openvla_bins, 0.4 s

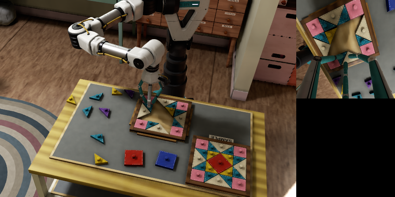R 6 20 1570, -4 72 69, -91 27 -33, 22, tips 0 -17 199, 15 9 199, -15 9 199. Base. Camera 1992, 5 -72 -69

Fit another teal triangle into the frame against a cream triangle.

68 128 124 124 172 169 32 128 128 128 128 128 128 128 128 128 128 128 128
